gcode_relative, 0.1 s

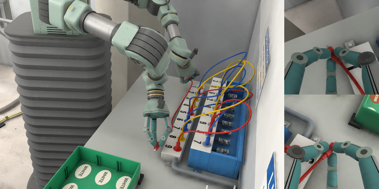R 394 -398 64, 4 -72 -70, -92 24 -30, 11, tips 0 -14 146, 10 5 145, -13 9 146. L 573 93 65, 34 57 -75, 94 -27 21, 10, tips 0 14 147, 9 -5 144, -13 -8 147. Base. Camera 317 -1181 730, 2 85 -52, 100 0 4

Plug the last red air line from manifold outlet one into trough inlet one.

T1 G91 G1 X0.0 Y0.0 Z0.0 A0.0 B0.0 C0.0 S0.0
T2 G91 G1 X0.4 Y-0.3 Z-0.4 A0.0 B0.0 C0.0 S0.0
